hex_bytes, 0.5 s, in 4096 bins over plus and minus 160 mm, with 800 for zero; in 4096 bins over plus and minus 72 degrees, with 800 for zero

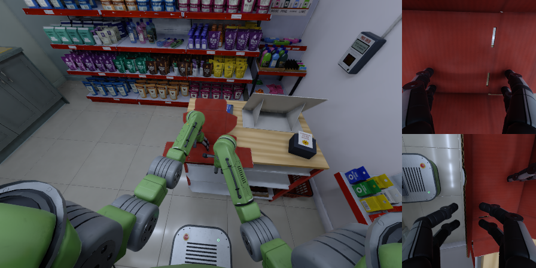R 100 710 347, 2 98 18, 9 -18 98, 38, tips 18 -27 147, 18 27 146, -18 26 146, -18 -26 146. L -28 751 493, 0 100 0, -100 0 9, 126, tips 18 74 147, 18 -74 146, -18 -74 147, -18 74 147. Base. Head 5 52. Camera 1626, 0 78 62, 100 0 0

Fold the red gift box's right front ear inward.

7F47B46A3800800800AC38008008008008008008008008008008008008008008008008008000128007F1809800800800800800800800800800800800800800800
